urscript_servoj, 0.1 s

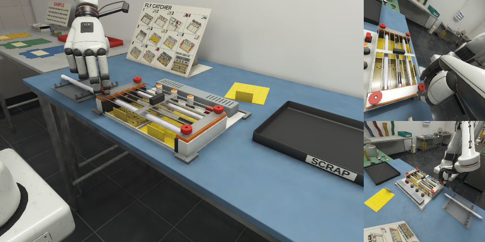R joints -31 20 98 -54 121 121, 456 160 91, 1 -2 -100, -63 -78 1, 35, tips 21 38 177, 33 95 178, 9 94 178, -14 57 94, -30 55 84. Torso joints 416. Base. Camera 69 -472 380, 67 55 -50, 64 -77 1
servoj([-0.5455, 0.3471, 1.7035, -0.9467, 2.1129, 2.1184])
rq_move(190)
set_thumb([0.021, 0.038, 0.177])
set_index([0.033, 0.095, 0.178])
set_middle([0.009, 0.094, 0.178])
set_ring([-0.014, 0.057, 0.094])
set_little([-0.030, 0.055, 0.084])
set_torso([0.416])
set_base([0.000, 0.000, 0.0000])

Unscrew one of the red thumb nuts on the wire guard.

servoj([-0.4435, 0.4078, 1.6252, -0.7969, 2.1986, 2.3318])
set_thumb([0.022, 0.038, 0.176])
set_base([0.000, 0.000, 0.0001])
